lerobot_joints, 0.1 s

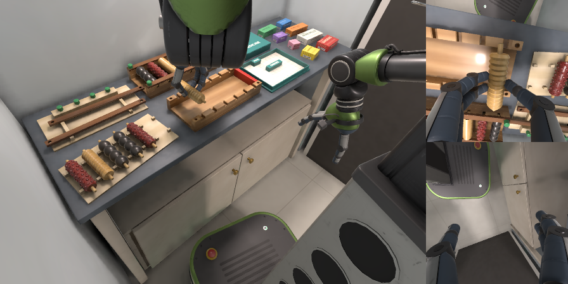R joints -6 -31 92 0 -89 0, 176 -211 804, 21 2 -98, 97 10 21, 126, tips 0 -75 146, 12 74 147, -12 74 147. L joints -26 8 73 -28 -110 -47, 432 103 897, 0 1 -100, -34 94 1, 25, tips 0 21 145, 12 -21 147, -12 -21 147. Torso joints 835. Base. Camera -121 314 1350, 57 -31 -76, -43 -90 5
{"right_j1.pos": -5.6, "right_j2.pos": -31.3, "right_j3.pos": 92.1, "right_j4.pos": 0.0, "right_j5.pos": -88.6, "right_j6.pos": -0.3, "right_grip.pos": 100, "right_thumb_x.pos": 0.0, "right_thumb_y.pos": -74.9, "right_thumb_z.pos": 145.6, "right_index_x.pos": 11.5, "right_index_y.pos": 73.7, "right_index_z.pos": 146.7, "right_middle_x.pos": -11.5, "right_middle_y.pos": 73.7, "right_middle_z.pos": 146.7, "left_j1.pos": -26.2, "left_j2.pos": 7.6, "left_j3.pos": 73.4, "left_j4.pos": -28.5, "left_j5.pos": -110.2, "left_j6.pos": -46.7, "left_grip.pos": 20, "left_thumb_x.pos": 0.0, "left_thumb_y.pos": 20.7, "left_thumb_z.pos": 144.9, "left_index_x.pos": 11.5, "left_index_y.pos": -21.1, "left_index_z.pos": 146.9, "left_middle_x.pos": -11.5, "left_middle_y.pos": -21.1, "left_middle_z.pos": 146.9, "t1.pos": 835.3, "forward.pos": 0.0, "left.pos": 0.0, "turn_left.pos": 0.0}

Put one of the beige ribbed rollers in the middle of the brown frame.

{"right_j1.pos": -5.5, "right_j2.pos": -31.3, "right_j3.pos": 92.1, "right_j4.pos": 0.0, "right_j5.pos": -88.6, "right_j6.pos": -0.3, "right_grip.pos": 100, "right_thumb_x.pos": 0.0, "right_thumb_y.pos": -74.8, "right_thumb_z.pos": 145.6, "right_index_x.pos": 11.5, "right_index_y.pos": 73.6, "right_index_z.pos": 146.8, "right_middle_x.pos": -11.5, "right_middle_y.pos": 73.6, "right_middle_z.pos": 146.8, "left_j1.pos": -30.7, "left_j2.pos": 11.8, "left_j3.pos": 68.7, "left_j4.pos": -23.6, "left_j5.pos": -107.1, "left_j6.pos": -42.8, "left_grip.pos": 8, "left_thumb_x.pos": 0.0, "left_thumb_y.pos": 10.1, "left_thumb_z.pos": 141.2, "left_index_x.pos": 11.5, "left_index_y.pos": -11.0, "left_index_z.pos": 143.9, "left_middle_x.pos": -11.5, "left_middle_y.pos": -11.0, "left_middle_z.pos": 143.9, "t1.pos": 835.3, "forward.pos": 0.1, "left.pos": 0.1, "turn_left.pos": 0.0}
